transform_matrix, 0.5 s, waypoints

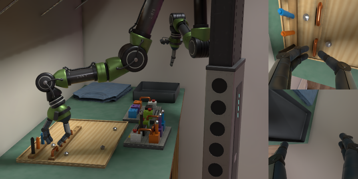R 319 -511 1095, 48 -57 -67, 43 -51 74, 126, tips 0 -75 146, 12 74 147, -12 74 147. L 434 489 895, 20 5 -98, -95 -25 -21, 22, tips 0 20 146, 12 -19 147, -12 -19 147. Base. Camera -454 1718 1481, 39 -88 -25, -91 -41 0
right matrix: 0.764 0.430 0.481 0.319 0.645 -0.512 -0.567 -0.511 0.002 0.744 -0.669 1.095; gripper: 0.126; thumb: 0.000 -0.075 0.146; index: 0.012 0.074 0.147; middle: -0.012 0.074 0.147
left matrix: 0.255 -0.946 0.200 0.434 -0.967 -0.251 0.049 0.489 0.004 -0.206 -0.979 0.895; gripper: 0.022; thumb: 0.000 0.020 0.146; index: 0.012 -0.019 0.147; middle: -0.012 -0.019 0.147
base: 0.000 0.000 0.000

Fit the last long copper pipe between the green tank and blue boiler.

right matrix: 0.765 0.430 0.480 0.319 0.644 -0.514 -0.566 -0.511 0.003 0.742 -0.670 1.095
left matrix: 0.255 -0.946 0.198 0.436 -0.967 -0.250 0.051 0.492 0.002 -0.205 -0.979 0.868
